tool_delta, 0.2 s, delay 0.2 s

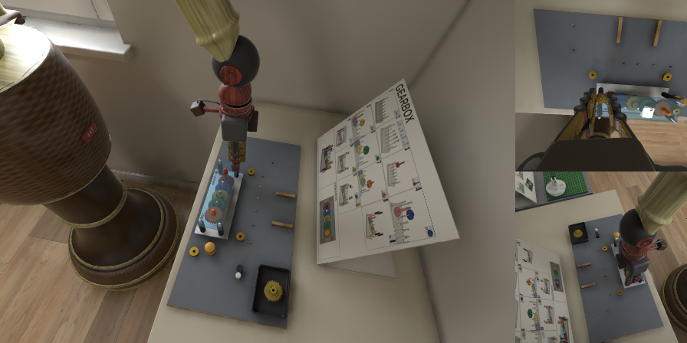R -24 510 389, 0 100 0, -5 0 -100, 20. Base. Camera 606, 5 82 57, 100 -6 0

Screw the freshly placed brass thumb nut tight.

R501499500500499611493 B500500500
